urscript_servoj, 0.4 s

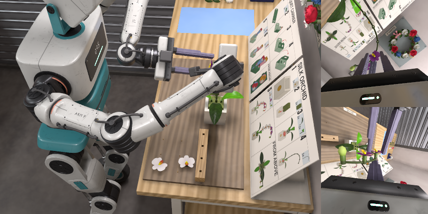R joints 103 28 -79 60 132 -80 37, 569 -32 358, -1 77 -64, 0 64 77, 0. L joints 132 -5 -111 112 54 -96 91, 519 -29 357, 98 12 -18, 0 83 56, 41. Torso joints 380. Base. Camera 549 -896 1149, -15 64 -75, 99 16 -6
servoj([1.7953, 0.4865, -1.3845, 1.0485, 2.3115, -1.3973, 0.6521]) # right
rq_move(255) # right
servoj([2.3119, -0.0812, -1.9388, 1.9479, 0.9362, -1.6708, 1.5796]) # left
rq_move(172) # left
set_torso([0.380])
set_base([0.000, 0.000, 0.0000])

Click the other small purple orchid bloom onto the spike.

servoj([1.7962, 0.4849, -1.3816, 1.0542, 2.3148, -1.4121, 0.6525]) # right
servoj([2.3041, -0.0728, -1.9505, 1.9308, 0.9209, -1.6552, 1.5695]) # left
rq_move(190) # left
